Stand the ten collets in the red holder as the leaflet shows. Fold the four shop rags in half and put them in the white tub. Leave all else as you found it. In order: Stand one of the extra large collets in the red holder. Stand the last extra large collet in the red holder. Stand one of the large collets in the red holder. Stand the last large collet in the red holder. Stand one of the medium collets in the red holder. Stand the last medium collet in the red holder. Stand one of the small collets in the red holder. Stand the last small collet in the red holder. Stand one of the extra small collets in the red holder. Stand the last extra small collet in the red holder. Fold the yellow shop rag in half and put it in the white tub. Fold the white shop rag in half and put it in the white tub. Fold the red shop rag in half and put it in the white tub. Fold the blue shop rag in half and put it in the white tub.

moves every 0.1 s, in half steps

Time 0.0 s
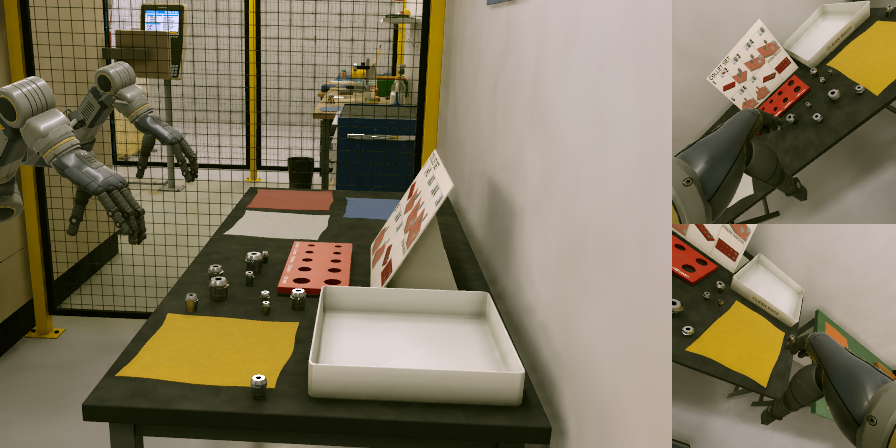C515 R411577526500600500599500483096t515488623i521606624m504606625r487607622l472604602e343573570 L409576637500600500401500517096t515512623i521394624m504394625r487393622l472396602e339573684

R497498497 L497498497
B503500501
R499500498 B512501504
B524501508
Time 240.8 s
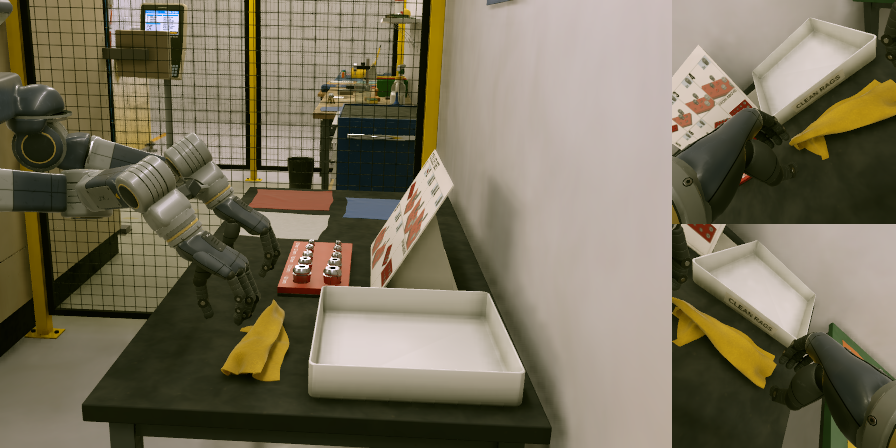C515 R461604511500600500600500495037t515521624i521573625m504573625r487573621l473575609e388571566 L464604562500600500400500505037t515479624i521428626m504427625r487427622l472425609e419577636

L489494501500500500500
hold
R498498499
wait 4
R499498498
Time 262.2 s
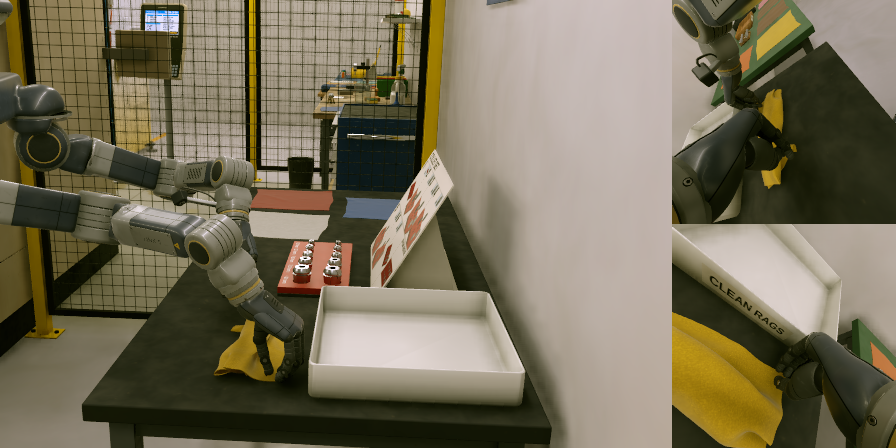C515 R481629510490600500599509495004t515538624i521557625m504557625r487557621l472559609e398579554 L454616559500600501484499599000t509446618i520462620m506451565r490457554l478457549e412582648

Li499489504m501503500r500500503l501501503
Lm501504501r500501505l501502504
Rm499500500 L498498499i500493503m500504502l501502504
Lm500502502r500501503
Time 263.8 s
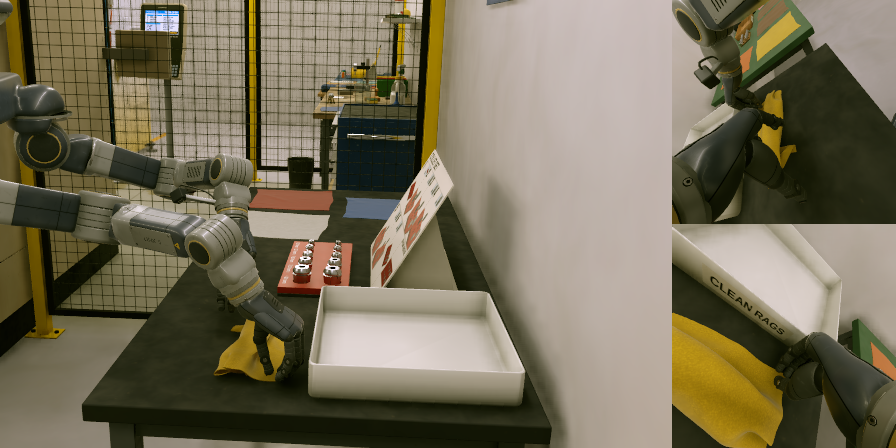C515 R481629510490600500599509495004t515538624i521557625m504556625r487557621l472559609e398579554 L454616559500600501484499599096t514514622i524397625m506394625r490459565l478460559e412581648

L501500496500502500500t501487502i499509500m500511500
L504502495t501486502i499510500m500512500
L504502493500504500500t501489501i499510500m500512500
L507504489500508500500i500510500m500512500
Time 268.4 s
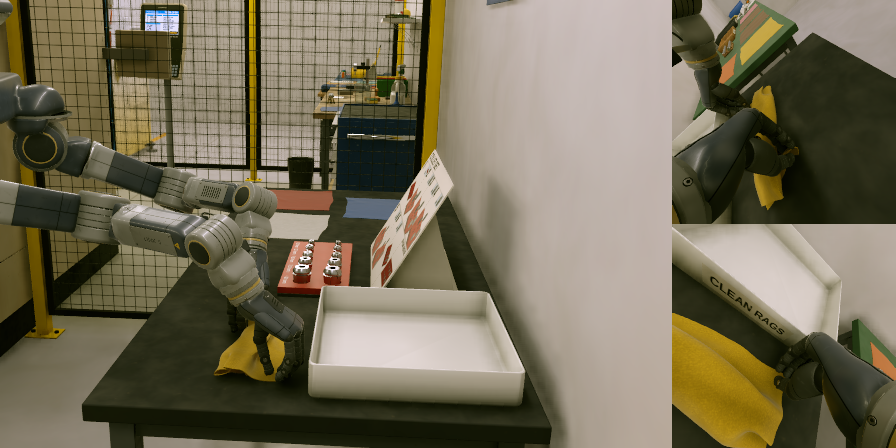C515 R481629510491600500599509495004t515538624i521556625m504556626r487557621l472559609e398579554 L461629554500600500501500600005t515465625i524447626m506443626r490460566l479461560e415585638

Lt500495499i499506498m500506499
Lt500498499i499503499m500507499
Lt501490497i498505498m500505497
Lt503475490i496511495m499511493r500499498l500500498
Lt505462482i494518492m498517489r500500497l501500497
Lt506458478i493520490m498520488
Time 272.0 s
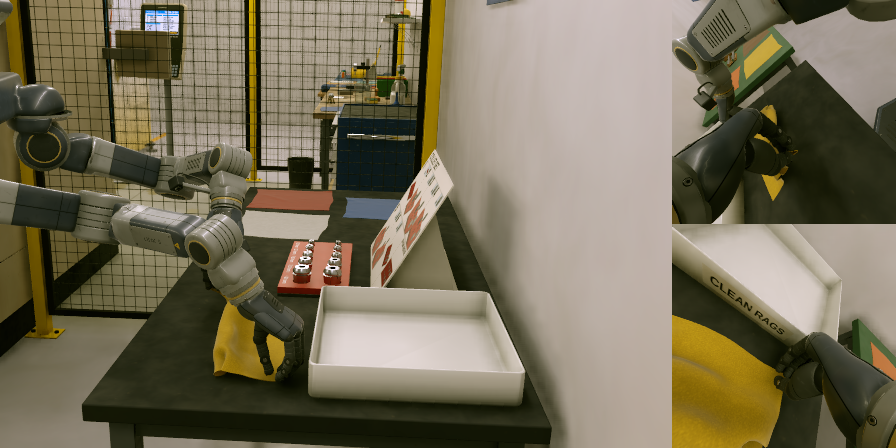C515 R481629510490600500599510495004t515538624i521556625m504556625r487557621l472559609e398579554 L448610560500600500501500600000t513462624i525451625m506446626r490457556l478458551e412580648

L493492502
hold
hold
hold
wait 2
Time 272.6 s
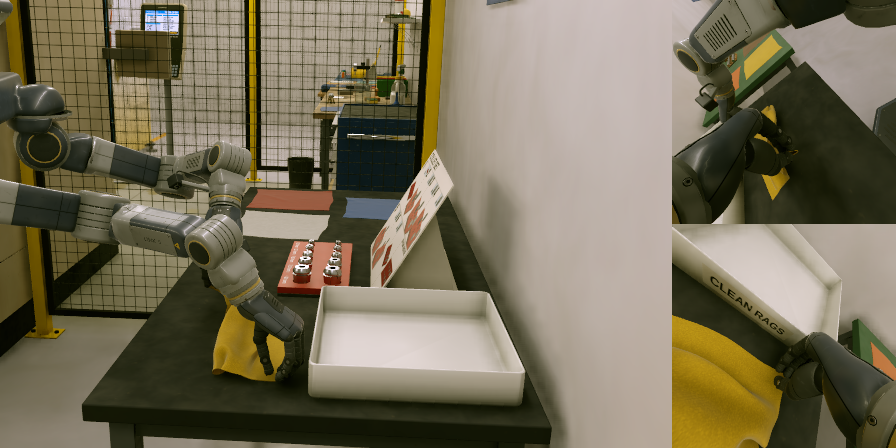C515 R481629510490600500599510495004t515538624i521556625m504556625r487557621l472559609e398579554 L448610560500600500501500600000t513462624i525451625m506446626r490457556l478458551e412580649

Rm501500500
hold
R494500498t500492500i500508500m501509500r500508500l500508500 L496496499
R494494498t500483500i500517500m500520499r501515500l500512501 L494488500e503488503
R494482498t500476500i500524501m500529499r501519500l500521501 L489476501
R493468496t500478500i500521501m500524499r500520500l500518500 L487466503
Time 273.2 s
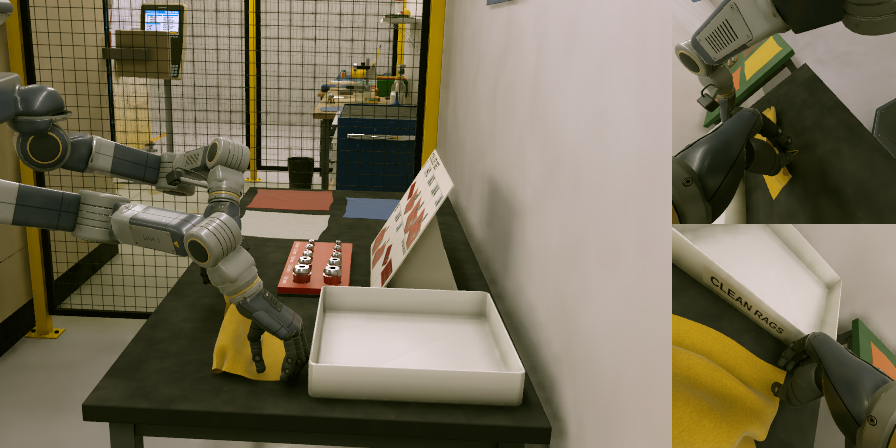C515 R481628510490599500599510495027t515527624i521568625m505569625r488567621l472569610e398578555 L447608561500600500501500600000t513462624i525451625m506446626r490457556l478458551e412578649

R491460493501498498500m500515500l501512499 L484462504498496499500
R488462492501496496500t500494500m500508500r500508500l501507499 L484460504495490496500
R484464489502494494500m499501501l500504500 L484460504489484493500
R480466488503492490500m499497501 L486458506486478490500
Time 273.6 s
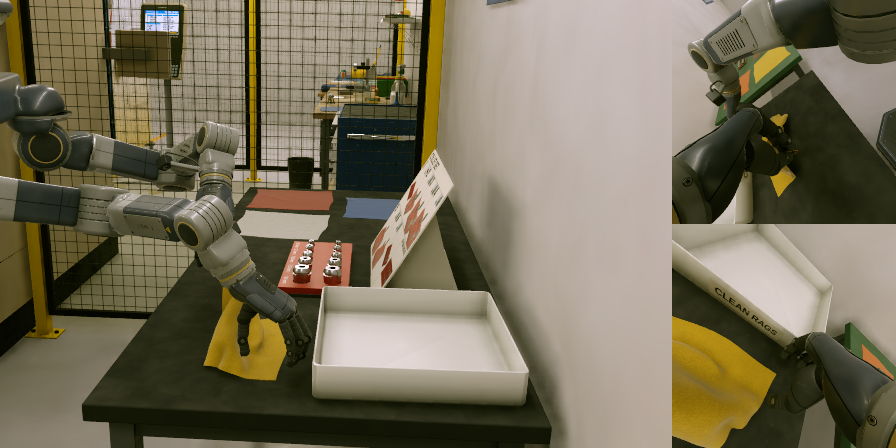C515 R478619508493600500600507498062t515509624i521584626m504589624r488584622l473586609e399575556 L444599561503600496494504600000t513462624i525451625m506446626r490457556l478458551e410576653

R477468487503490490500m500496501r500501500e498488506 L486458506484474489500e474502534
R473472486503488490500m500497500e501488504 L488458505482474489500e474502532
R471474484503490490500e501492502 L493460504482474489500e476504527
R470478481501490488500m500499500e499496502 L495460503484472489500
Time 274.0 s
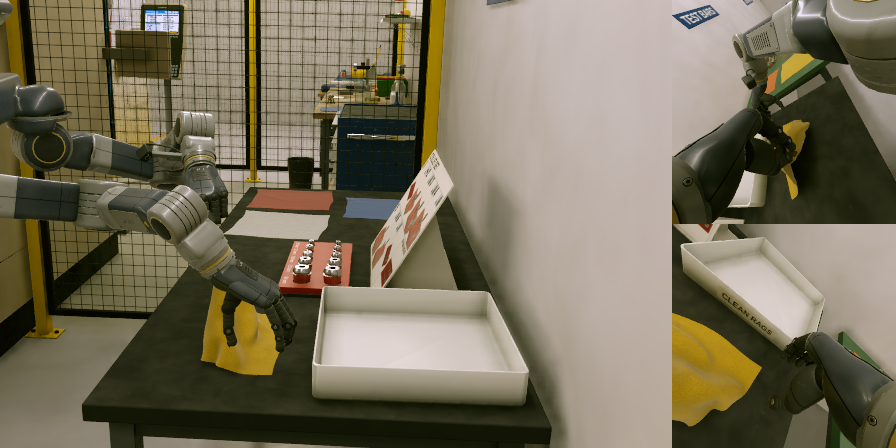C515 R473613505501600502600499506060t515509624i521584626m504585625r488585622l472587609e398573557 L443590563513598484476518595000t512462624i525451625m506446626r490457556l478458551e405577660

R470480481501490488500 L497458503484472489500
R468480481503490490500 L498458501482474489500
R468482481503490490500 L499460502482474489500
R468484481503490490500 L502462501485472487500
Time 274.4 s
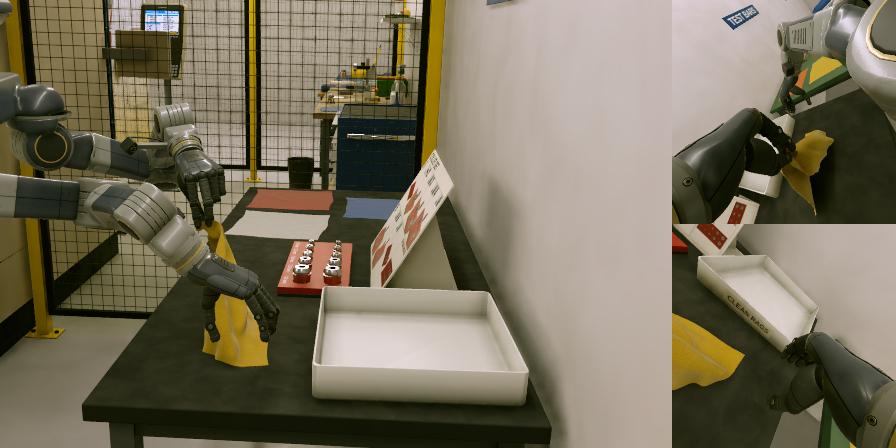C515 R468609502508600503599492513060t515509624i521584626m504585625r488585622l472587609e398573557 L443581563523594477461531587000t512462624i525451625m506446626r490457556l478458551e401578664

R466484480503490490500 L504460501485472487500
R466484480503490490500 L504460499484474489500
R466484480503490490500 L506462500484474489500
R466484480503488490500e517490484 L506460500482474489500
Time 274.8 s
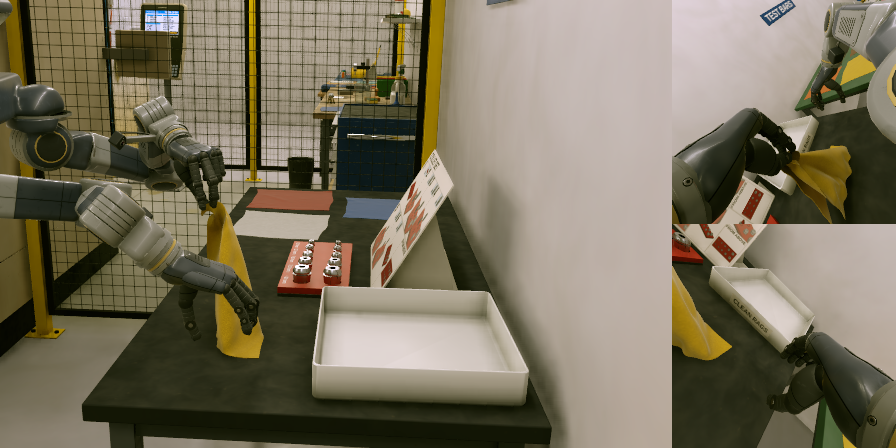C515 R460605498517598506596483521060t515509624i521584626m504585625r488585622l472587609e400573555 L445572563538588472446546570000t512462624i525451625m506446626r490457556l478458551e401578663

R468484481503490490500 L506458500482472489500
R468482481503490488500 L506460500485472487500e516494486
R466482480503490490500 L504462499485472487500e519492483
R466484480503490490500 L504462499484474489500
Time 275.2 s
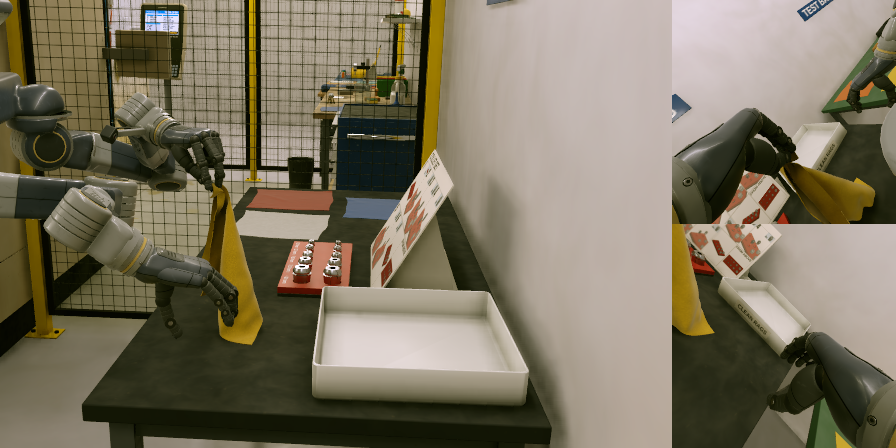C515 R454601494524597509592475528060t515509624i521584626m504585625r488585622l472587609e404571551 L447563564552580470438559551000t513456622i523457623m505446626r490457556l478458551e404577660

R468486481503490490500 L506462500484474489500t507468482i495512494
R472486482503490490500 L506466500486476490500
R475488485502492492500 L505472497488480490500
R480490488502494494500 L502478499491484493500t507469482i495513493m499521487
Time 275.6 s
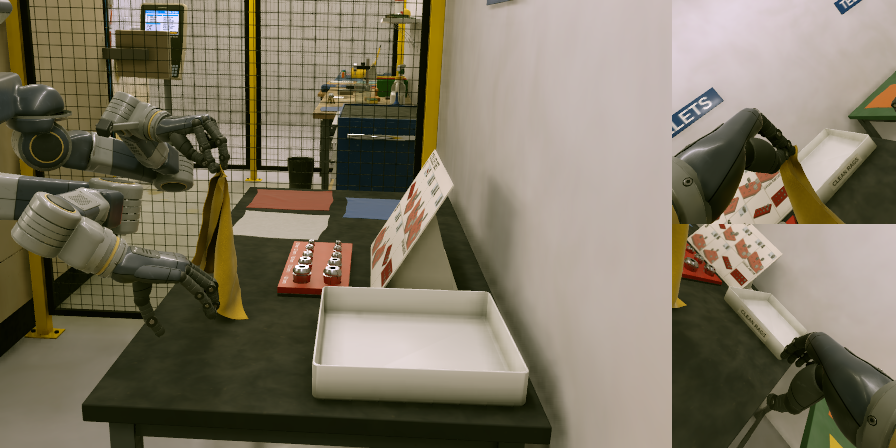C515 R448598490530595512588467534060t515509624i521584626m504585625r488585622l472587609e408571545 L450555564563573472435569532000t513454622i523457623m505446626r490457556l478458551e409576654

R487494494 L498486499495490496500
L498492499497496497500
R496498499
hold
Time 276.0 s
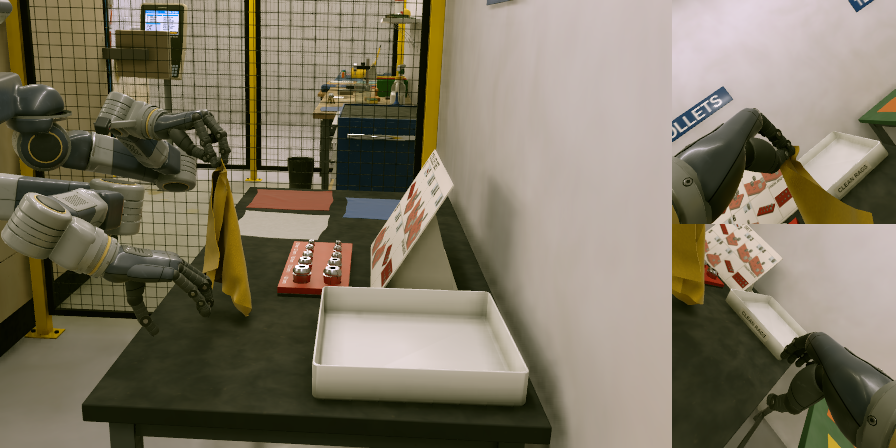C515 R447597490531594513587466535060t515509624i521584626m504585625r488585622l472587609e409571543 L450553564565570472435571527000t513454622i522457623m506446626r490457556l478458551e411576652

R498500499
hold
hold
hold
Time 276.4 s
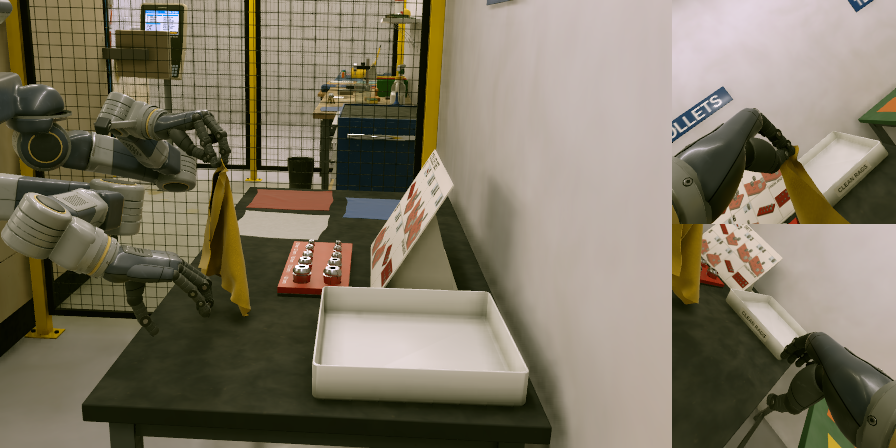C515 R447598490531594513587466535060t515509624i521584626m504585625r488585622l472587609e409571543 L450553564565571472435571527000t513454622i522457623m506446626r490457556l478458551e411576652

R498500499
hold
hold
hold
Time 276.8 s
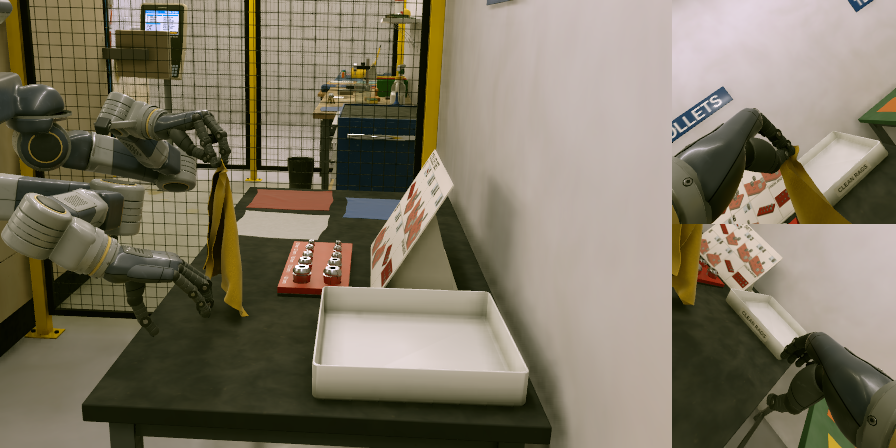C515 R447598490531594513587466535060t515509624i521584626m504585625r488585622l472587609e409571543 L450553564565571472435571527000t513454622i522457623m506446626r490457556l478458551e411576652

hold
hold
hold
hold
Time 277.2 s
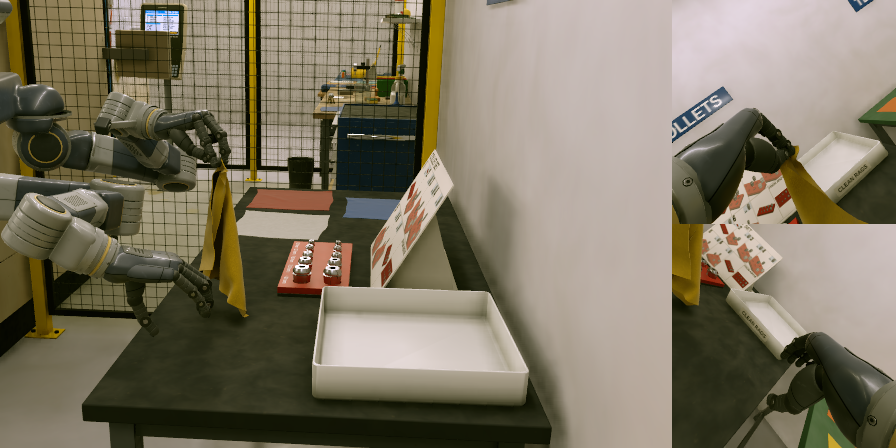C515 R447598490531594513587466535060t515509624i521584626m504585625r488585622l472587609e409571543 L450553564565571472435571527000t513454622i522457623m506446626r490457556l478458551e411576652

hold
hold
hold
hold
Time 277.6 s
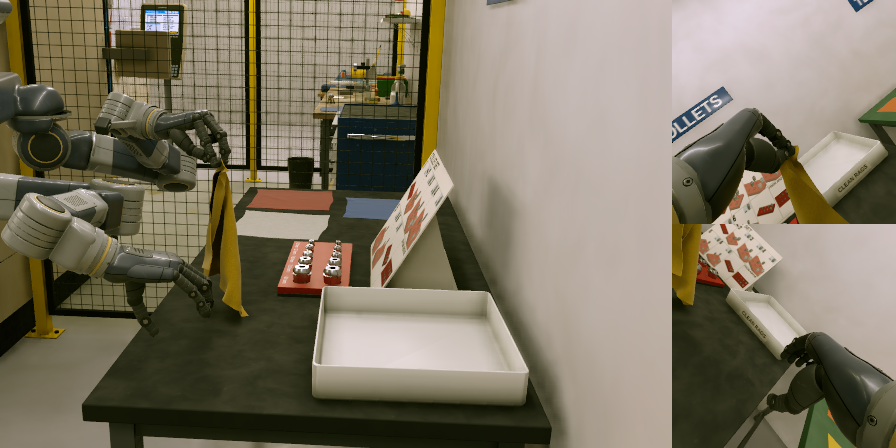C515 R447598490531594513587466535060t515509624i521584626m504585625r488585622l472587609e409571543 L450553564565571472435571527000t513454622i522457623m506446626r490457556l478458551e411576652

hold
hold
hold
hold
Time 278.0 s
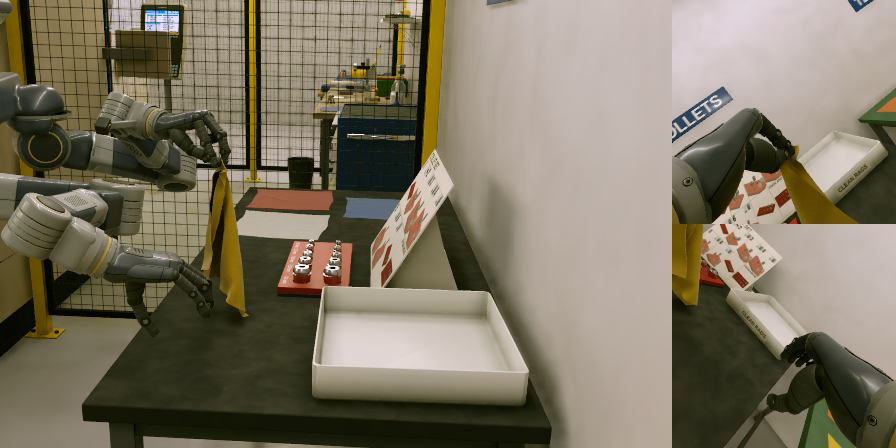C515 R447598490531594513587466535060t515509624i521584626m504585625r488585622l472587609e409571543 L450553564565571472435571527000t513454622i522457623m506446626r490457556l478458551e411576652

hold
hold
hold
hold
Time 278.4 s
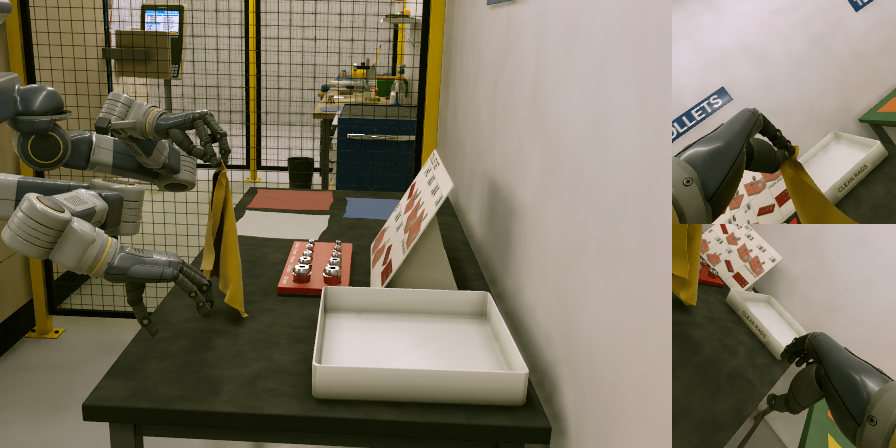C515 R447598490531594513587466535060t515509624i521584626m504585625r488585622l472587609e409571543 L450553564565571472435571527000t513454622i522457623m506446626r490457556l478458551e411576652

hold
hold
hold
hold
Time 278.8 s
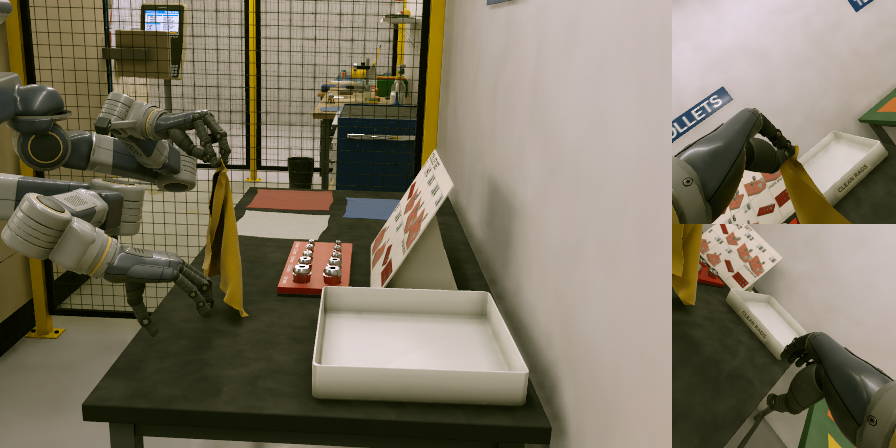C515 R447598490531594513587466535060t515509624i521584626m504585625r488585622l472587609e409571543 L450553564565571472435571527000t513454622i522457623m506446626r490457556l478458551e411576652

hold
hold
hold
hold
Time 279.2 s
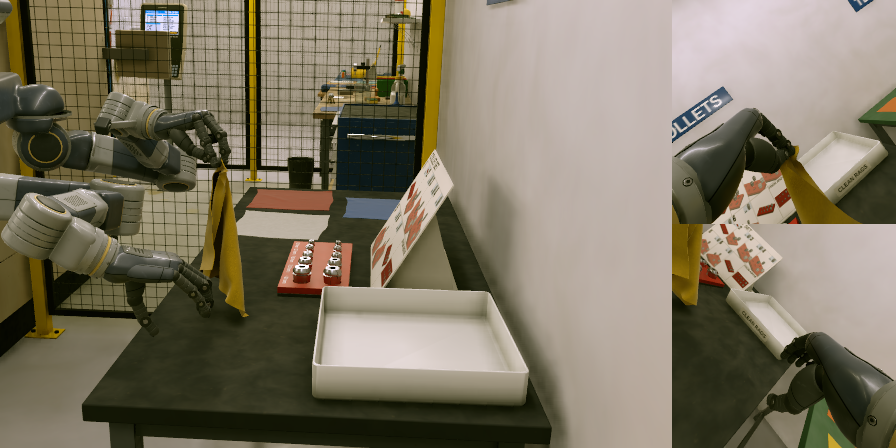C515 R447598490531594513587466535060t515509624i521584626m504585625r488585622l472587609e409571543 L450553564565571472435571527000t513454622i522457623m506446626r490457556l478458551e411576652

hold
hold
hold
hold
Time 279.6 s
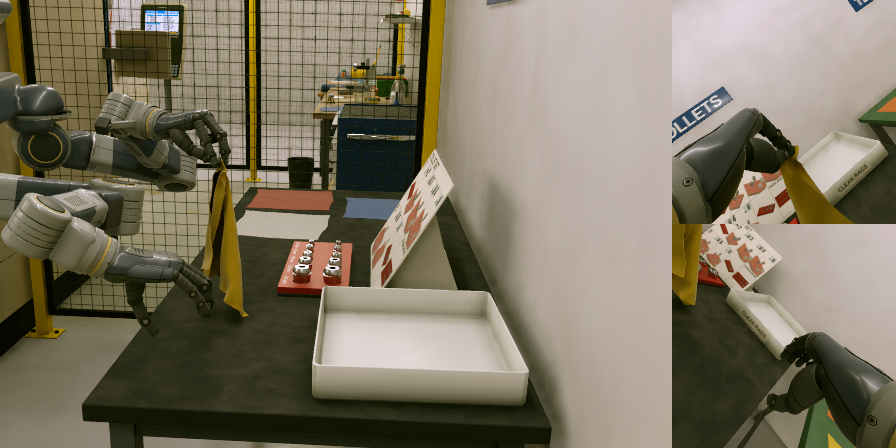C515 R447598490531594513587466535060t515509624i521584626m504585625r488585622l472587609e409571543 L450553564565571472435571527000t513454622i522457623m506446626r490457556l478458551e411576652

hold
R498500501t500501500m500499500r500499500
R499498510505500504500t500509500i500492500m500491500r500491500l500492500
R499498518511500507500t500512500i500489500m500488500r500488500l500489500
R501496527516502511500i500490500m500493500r500494500l500490499e497478510
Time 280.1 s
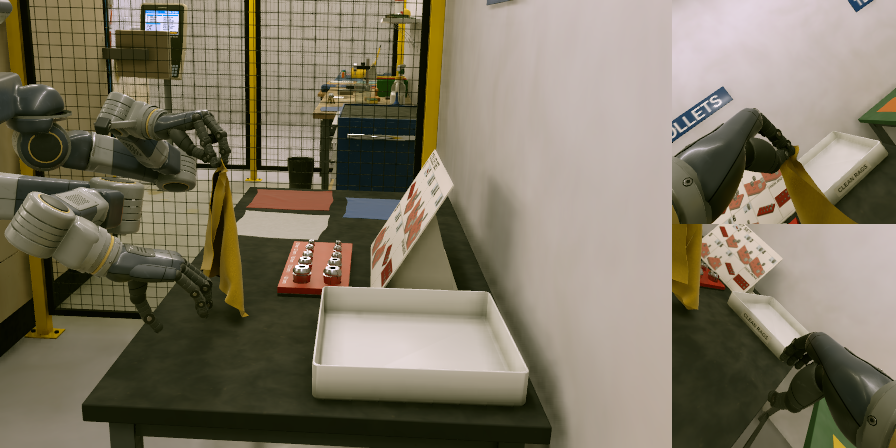C515 R447598492528594517588468534046t515516625i521578626m504577625r488578622l472579610e408570544 L450553564565571472435571527000t513454622i522457623m506446626r490457556l478458551e411576652

R501496535519502515500t500503500m500495500r500495500l500497499e497458520
R501494540520502516500t500501500i500497499m500499500r500498500l500499500e495450519
R501494542522502517500t501510498i500493498m500496499e494446521
R501496542522502517500t500502500i500498500m500499500e493442517 Le499496502
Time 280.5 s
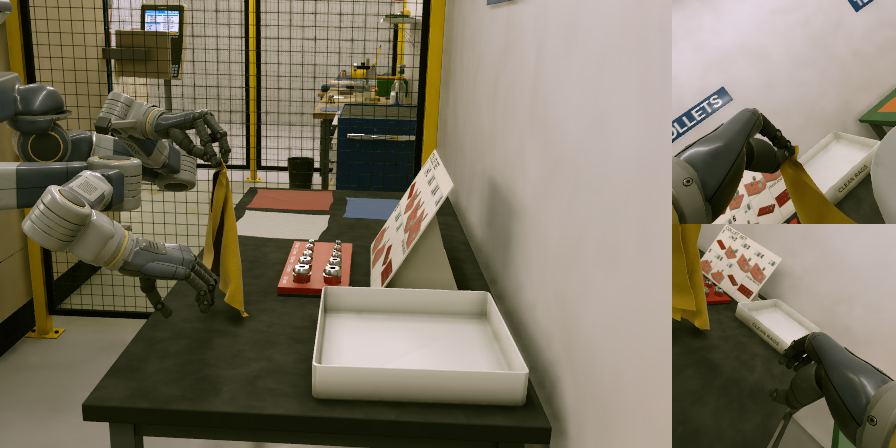C515 R447597501518593531592473528035t515522624i521571625m504573625r488573622l472576609e407560549 L450553564565570472435571527000t513454622i522457623m506446626r490457556l478458551e411576652

R501496540522504517500t500499500i500502500e491444510
R502494538520504516500i500504501e490444512
R500496539520502518500e490446506
R501496540520502516500e491446502
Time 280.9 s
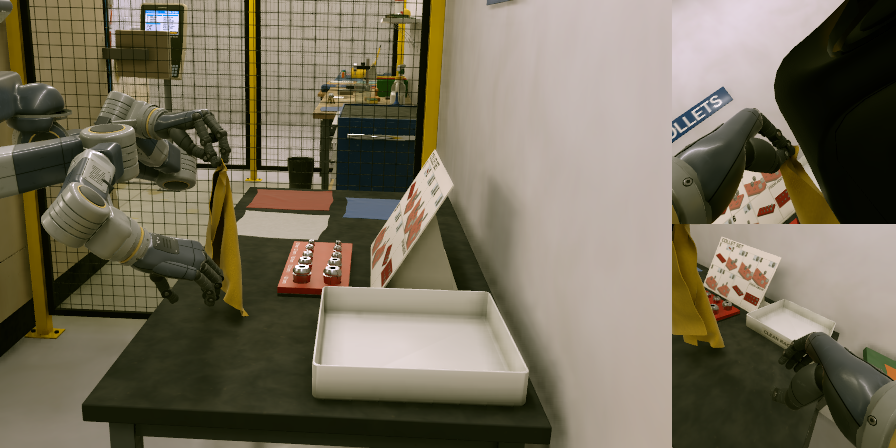C515 R447596511506589546596482522036t515521624i521573625m504572625r488573622l472575609e405547551 L450553564565570472435571527000t513454622i522457623m506446626r490457556l478458551e411575653

R501498540522502517500e491462504
R501494540522502517500
R500496539520502516500
R501496542520502516500
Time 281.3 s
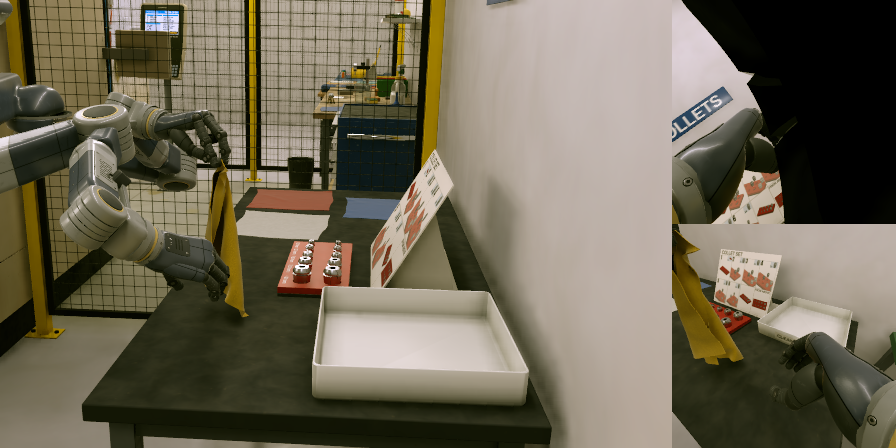C515 R448595520496580560598491518036t515521624i521573626m504572625r488573622l472575609e403541552 L450553564565571472435571527000t513454622i522457623m506446626r490457556l478458551e411575653

R499498541522504517500
R500498539522504517500
R501498540520502516500e496486499
R501498540520502516500
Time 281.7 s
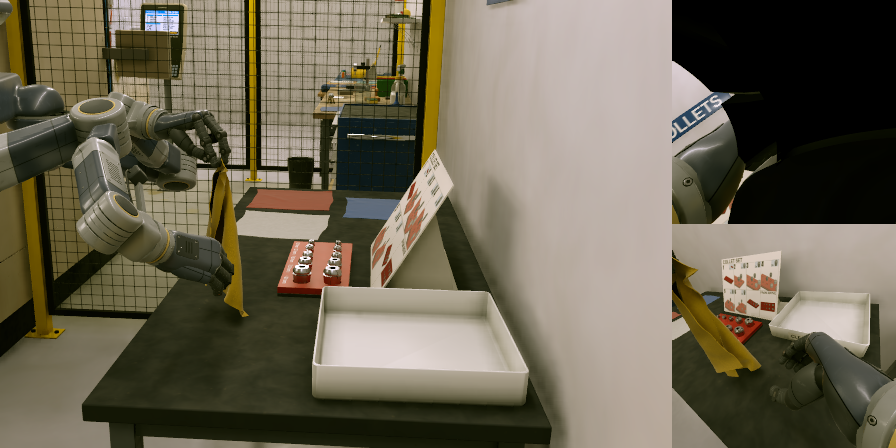C515 R448594530488568572599501515036t515521624i521573626m504572625r488573622l472575609e402538553 L450553564565571472435571527000t513454622i522457623m506446626r490457556l478458551e411575653

R500498539522502517500
R500498539522502517500
R501498540520504516500
R500498537519504515500
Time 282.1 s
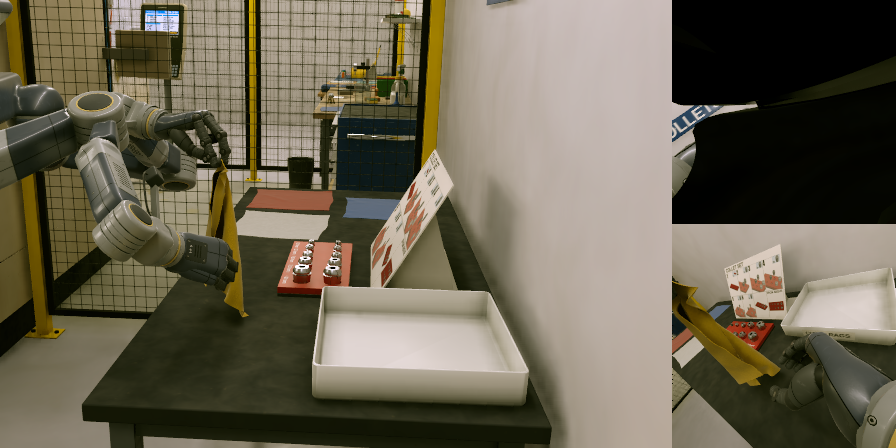C515 R448594540482553583598511514036t515521624i521573626m504572625r488573622l472575609e400536554 L450553564565571472435571527000t513454622i522457623m506446626r490457556l478458551e411575653

R499498533517502513500
R499498525514502510500
R498500516511502507500
R498500508
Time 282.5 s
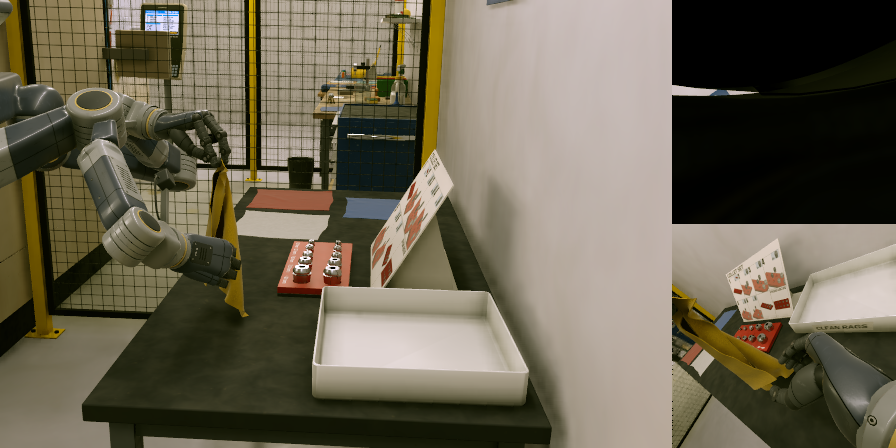C515 R448593546479542588597518514036t515521624i521573626m504572625r488573622l472575609e400536554 L450553564565571472435571527000t513454622i522457623m506446626r490457556l478458551e411575653

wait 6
R497498497
hold
hold
hold
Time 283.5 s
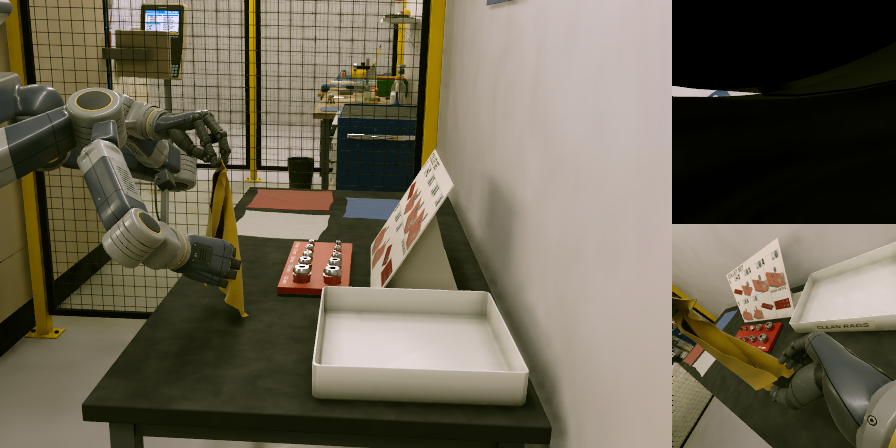C515 R448593546479542588597518514036t515521624i521573626m504572625r488573622l472575609e400536554 L450553564565571472435571527000t513454622i522457623m506446626r490457556l478458551e411575653

R497500503t500503500i500497500m500499500r500497500l500497500e497514510
R497502510499502498500t501514497i500492498m500496499e491520518
R498506514t500505499i500497499m500499499l500497500
R497508518499504496500t501514497i500492498m500495499
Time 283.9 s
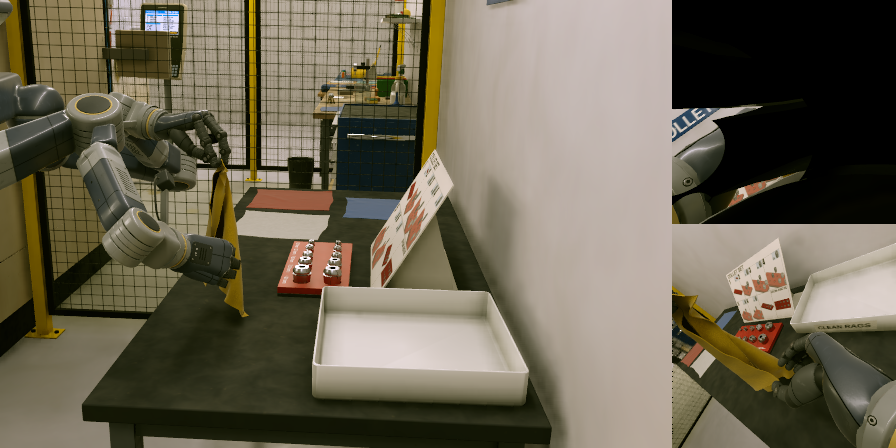C515 R448594547480543588598517514025t516528623i521568625m504570625r488571622l472573609e398538557 L450553564565571472435571527000t513454622i522457623m506446626r490457556l478458551e411575653

R497510520498504493500t500499501i500500501m500500501
R497510520498504493500t500508499i500496500m500498500e481514524
R497508520497504495500t499491502i500505501m500502501
R497508520497504495500
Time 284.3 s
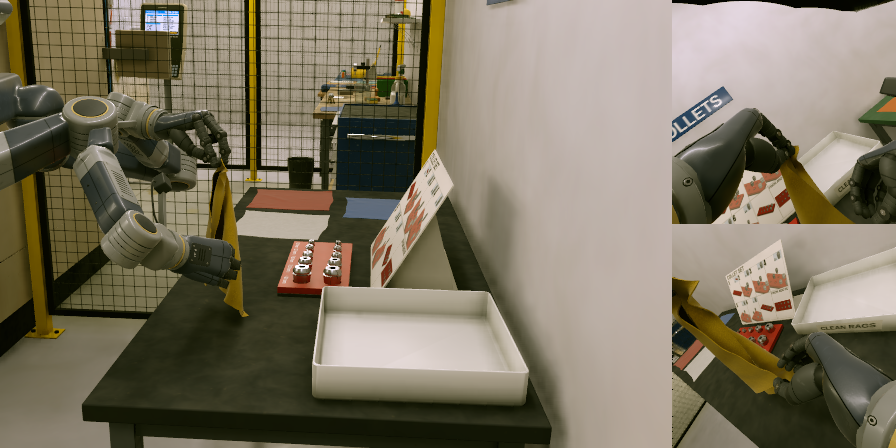C515 R448596553485545588599513510018t516534623i521565625m504568625r488570622l472572609e394540562 L450553564565571472435571527000t513454622i522457623m506446626r490457556l478458551e411575652

R497510520498504493500
R495510517499504496500e482518522
R495508517499504496500
R496508515499504496500t500499500
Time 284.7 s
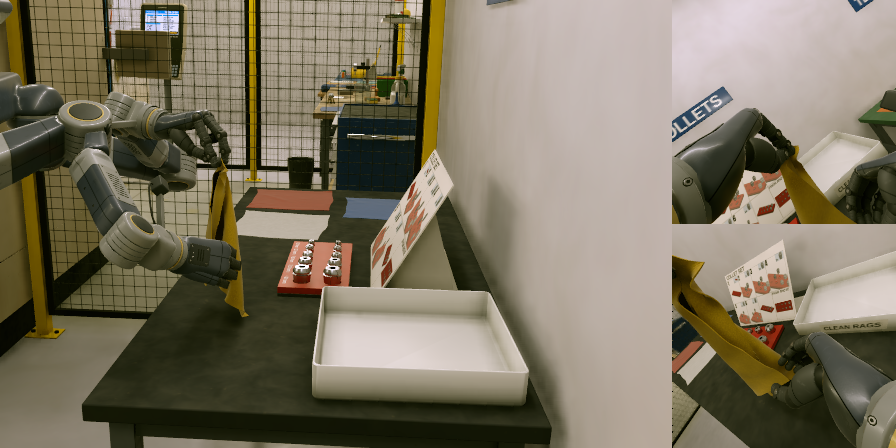C515 R448599557489547588599509507030t515525624i521569625m504570625r488570622l472572609e390542566 L450553564565571472435571527000t513454622i522457623m506446626r490457556l478458551e411575653

R495506511499504496500
R496502507
hold
R498500499
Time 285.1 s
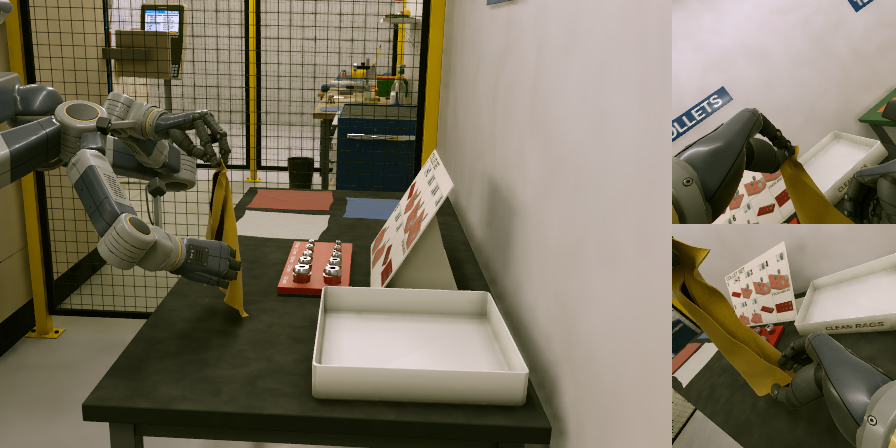C515 R448600559492548588600508505030t515524624i521569625m504570625r488570622l472572609e387543568 L450553564565571472435571527000t513454622i522457623m506446626r490457556l478458551e411575653

hold
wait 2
Rt500504500i500496500m500495500r500495500l500495500
hold
Rt500504500i500496500m500495500r500495500l500495500
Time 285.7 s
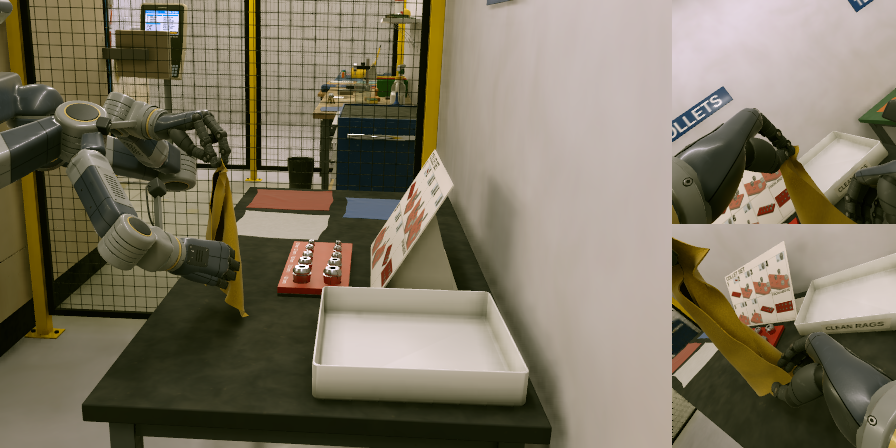C515 R448600559492548588600508505023t515528624i521566625m504565625r488566622l472568609e388543568 L450553564565571472435571527000t513454622i522457623m506446626r490457556l478458551e411575653

Rt500503500i500496500m500495500r500495500l500494500
Rt500503500i500496500m500495500r500495500l500494500
Rt500503500i500496500m500495500r500495500l500494500
Rt500504500i500496500m500494500r500495500l501494500
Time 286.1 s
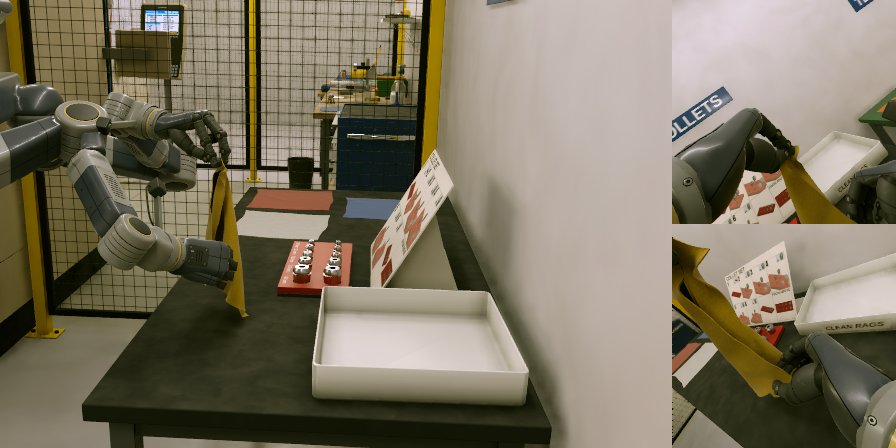C515 R448600559492548588600508505015t515531624i521561625m504560626r488560622l472561609e388543568 L450553564565571472435571527000t513454622i522457623m506446626r490457556l478458551e411575653

Rt500504500i500496500m500494500r500495500l501494500
Rt500504500i500496500m500494499r500495500l500494500
Rt500504500i500495500m500494499r500495500l500495500
Rt500504500i500495500m500496500r500495500
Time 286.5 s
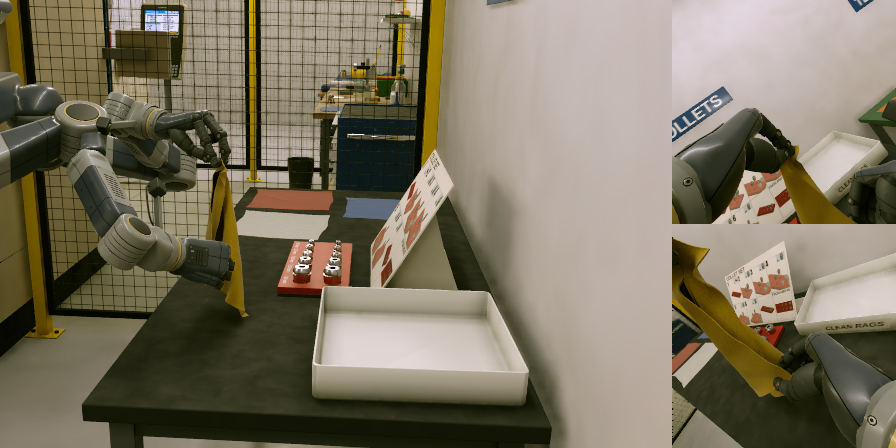C515 R448600559492548588600508505003t515536624i521556625m504552625r488554622l472554610e388543568 L450553564565571472435571527000t513454622i522457623m506446626r490457556l478458551e411575653

Rt500504500i500495500
Rt500504500i500495500m500496500r500495500l500496500
Rt500504500i500495500m500495500r500495500
Rt500505500i500494499
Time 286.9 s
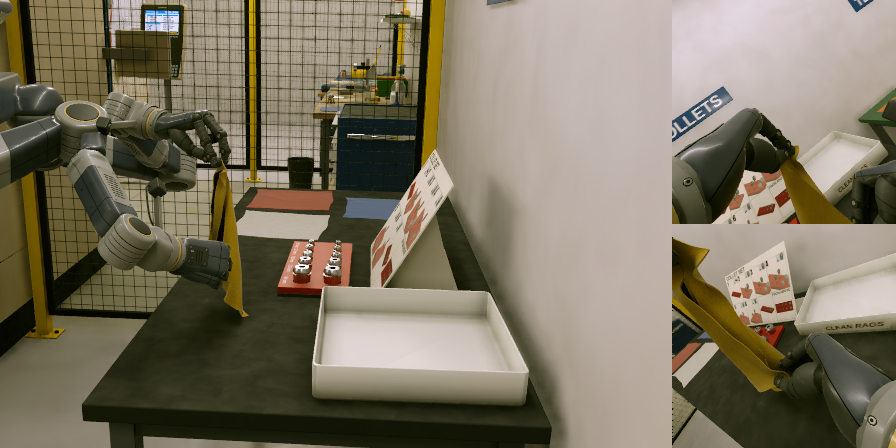C515 R448600559492548588600508505000t515538625i521552626m504549626r488548622l472550610e388543568 L450553564565571472435571527000t513454622i522457623m506446626r490457556l478458551e411575653

Rt500507499
Rt500506499i499496499
Rt501519493i498489496m501494497
Rt504533484i498481491m501490494
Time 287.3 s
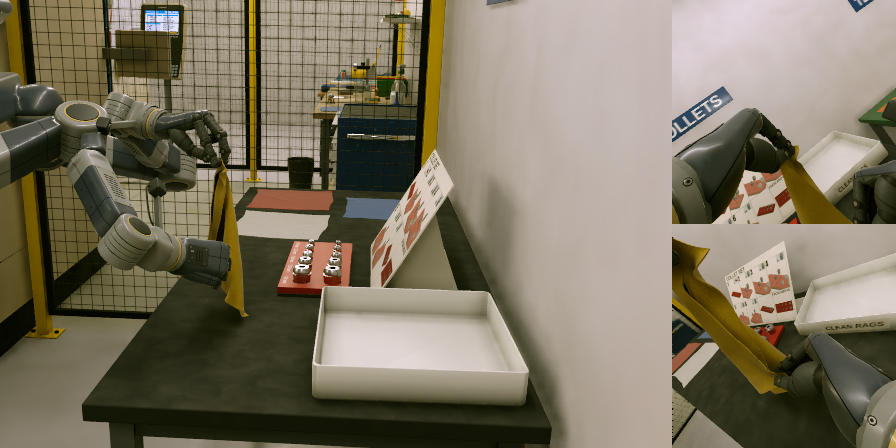C515 R448600559492548588600508505000t515538625i521551626m504548626r488547622l472549610e388543568 L450553564565571472435571527000t513454622i522457623m506446626r490457556l478458551e411575653

Rt506542476i497476488m501487492
Rt506541477i498476488
hold
Rt506538478
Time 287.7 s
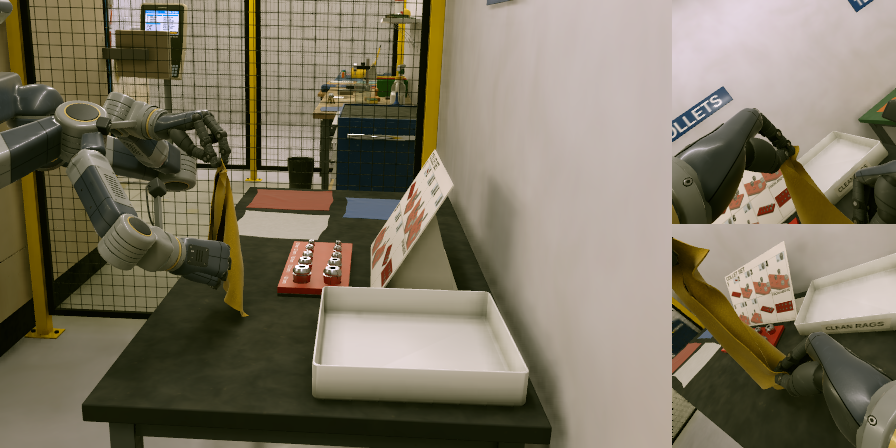C515 R448600559492548588600508505000t515541624i522550626m505548626r488547622l472549610e388543568 L450553564565571472435571527000t513454622i522457623m506446626r490457556l478458551e411575653

hold
hold
hold
hold
hold
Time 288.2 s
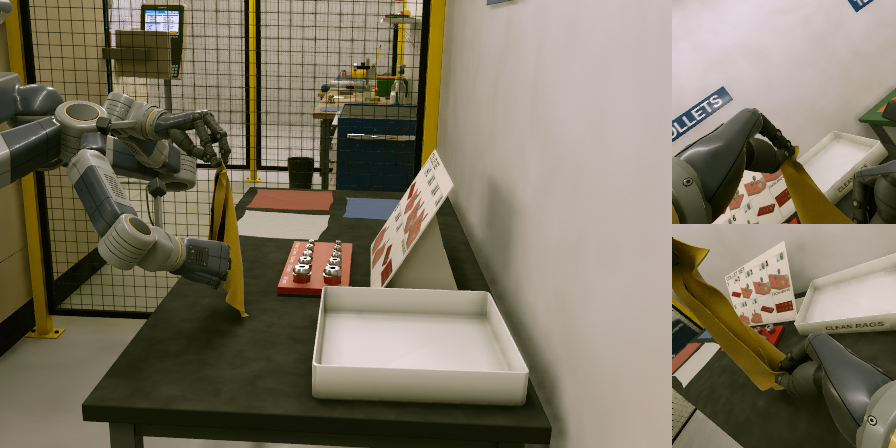C515 R448600559492548588600508505000t515541624i522550626m505548626r488547622l472549610e388543568 L450553564565571472435571527000t513454622i522457623m506446626r490457556l478458551e411575653

hold
hold
hold
hold
hold
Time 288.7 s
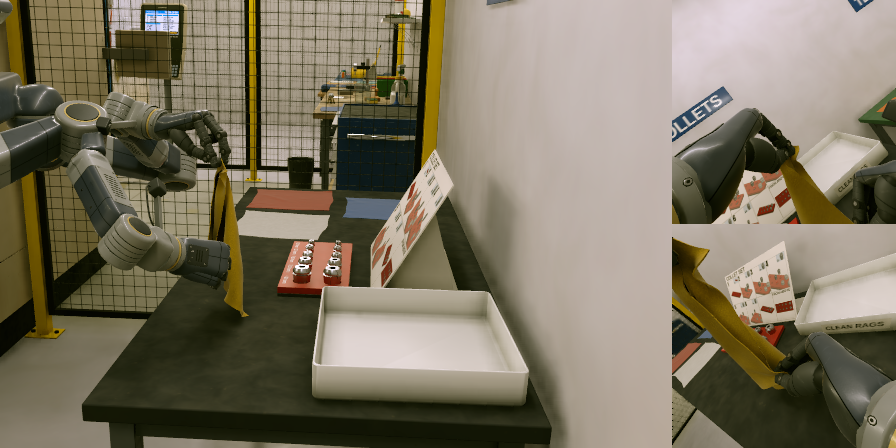C515 R448600559492548588600508505000t515541624i522550626m505548626r488547622l472549610e388543568 L450553564565571472435571527000t513454622i522457623m506446626r490457556l478458551e411575653

hold
hold
hold
R501496490495502496500 L499498498
R504492478490502491500 L502498499502498501500
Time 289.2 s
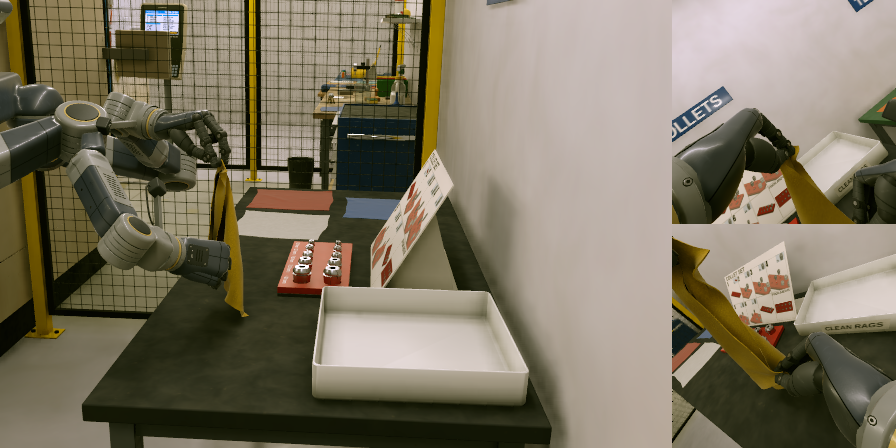C515 R448600558493549587600507504000t515541624i522550626m505548626r488547622l472549610e387543568 L450553564565571472435571527000t513454622i522457623m506446626r490457556l478458551e411575653

R507488469485504487500 L504498499
R509486459483506485500 L507498498
R508482455481506485500e502498499 L509500498499498502500
R508480455480506484500 L509500498
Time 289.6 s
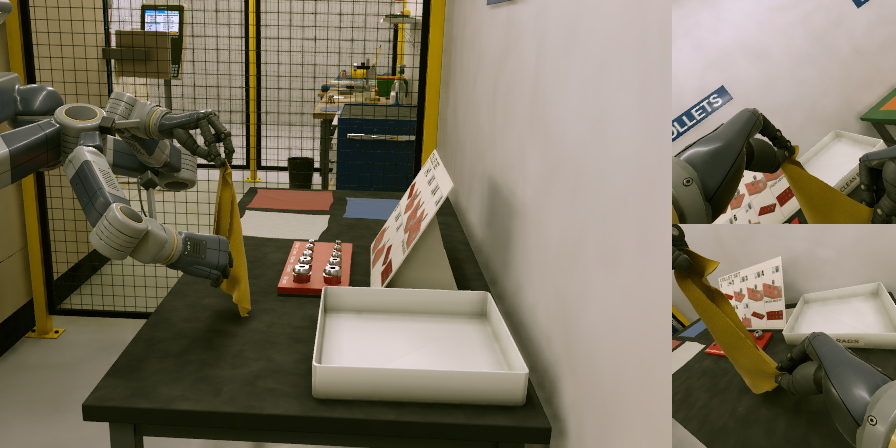C515 R451597550501560580600497501000t515542624i522550626m505547626r488547622l472549610e387543568 L452553564565571474434570527000t513454622i522457623m506446626r490457556l478458551e411575652

R508478457480506484500 L508498500501498502500
R507478458480504482500 L508498500
R505476460480504482500 L508498500502498501500
R505472460480506484500 L509498498502498501500
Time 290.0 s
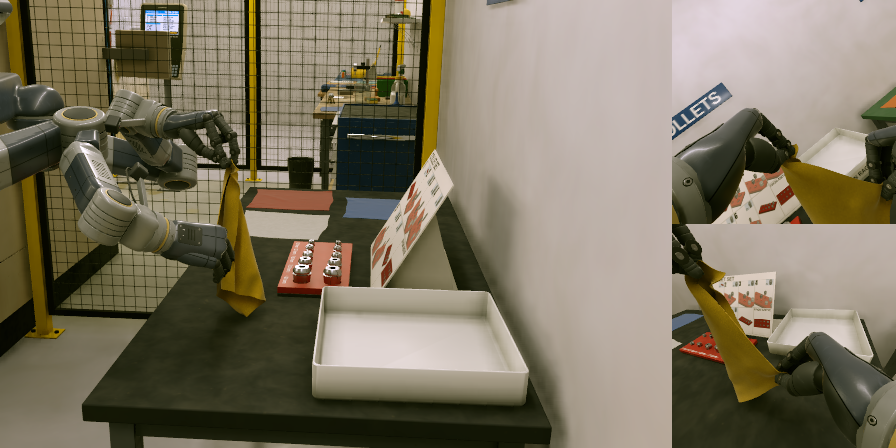C515 R453593540513571569599484499000t515542624i522550626m505547625r488547622l472549610e387545568 L455553564564572475433569526000t513454622i522457623m506446626r490457556l478458551e412574652

R504470462481506485500e500498500 L509496498501498502500
R506468464481506485500e497496503 L508496500
R505466466480506482500e495500503 L506498502500498500500
R505464468480506482500 L508498502500496500500
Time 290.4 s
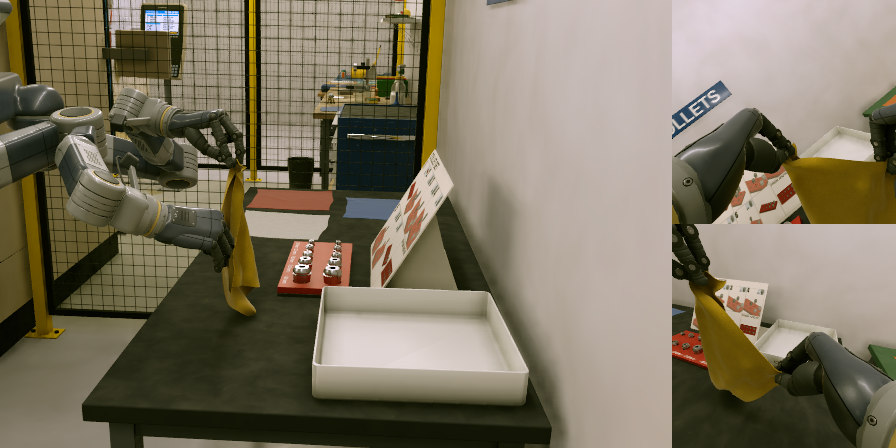C515 R455586532525578557596472497000t515542624i522551626m505547625r488547622l472549610e386544569 L457553564564573476431568526000t513454622i522457623m506446626r490457556l478458551e412574651

R504462470480506484500 L508498500501498502500
R506462472480506484500 L508498500501498502500
R505460474481506485500 L508496500
R504458476481506485500 L508496500502498501500
